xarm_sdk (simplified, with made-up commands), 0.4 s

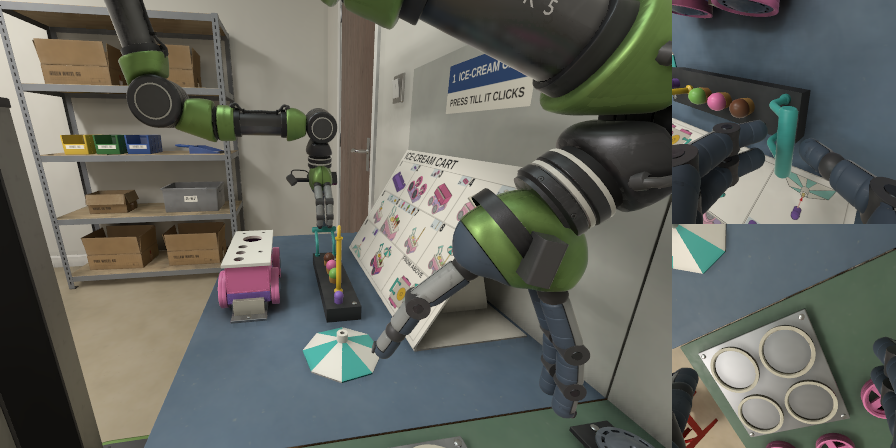R 553 -342 119, -17 5 -98, 93 -33 -18, 126, tips 0 -75 146, 12 74 147, -12 74 147. L 495 181 94, 0 -49 -87, 1 87 -49, 24, tips 0 20 144, 12 -21 146, -12 -21 146. Base. Camera 399 -541 313, 17 94 -29, 99 -17 1
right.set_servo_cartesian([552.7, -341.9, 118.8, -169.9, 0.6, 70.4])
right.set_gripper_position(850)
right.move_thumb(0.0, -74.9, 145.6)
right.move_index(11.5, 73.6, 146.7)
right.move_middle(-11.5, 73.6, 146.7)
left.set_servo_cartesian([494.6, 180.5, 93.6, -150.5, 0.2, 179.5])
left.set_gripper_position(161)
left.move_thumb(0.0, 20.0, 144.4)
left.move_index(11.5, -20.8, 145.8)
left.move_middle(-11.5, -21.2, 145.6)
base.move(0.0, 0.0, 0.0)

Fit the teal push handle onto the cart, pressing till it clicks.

right.set_servo_cartesian([552.5, -341.9, 118.9, -169.9, 0.6, 70.4])
left.set_servo_cartesian([494.4, 180.5, 90.1, -150.6, 0.3, 179.5])
left.set_gripper_position(188)
left.move_thumb(0.0, 24.0, 146.7)
left.move_index(11.5, -22.2, 147.5)
left.move_middle(-11.5, -21.5, 147.2)
base.move(0.1, 0.0, 0.0)
